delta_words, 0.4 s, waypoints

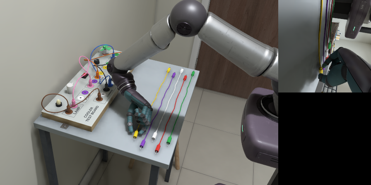R 38 699 695, -18 56 -81, 98 -1 -22, 8, tips 15 30 124, 16 63 125, 7 43 74, -10 40 66, -22 39 60. Base. Camera 1534, 4 61 79, 100 -7 0

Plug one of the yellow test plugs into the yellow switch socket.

R down 5 close 1t500500500i499501500m500500499r500500500l500500500 B500500500
